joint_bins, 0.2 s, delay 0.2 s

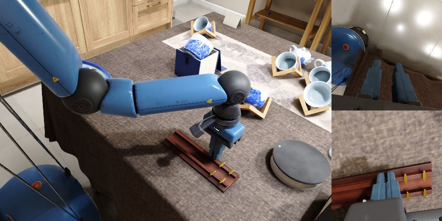R joints 38 21 76 0 -97 -38, 461 -510 816, 0 0 -100, 1 -100 0, 5. L joints 36 -6 117 0 -111 -114, 331 399 858, 0 0 -100, 98 21 0, 22. Torso joints 700. Base. Camera 22 -744 1383, 53 53 -66, 73 -68 4

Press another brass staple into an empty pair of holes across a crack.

114 114 154 128 116 144 0 128 128 128 128 128 128 60 128 128 128 128
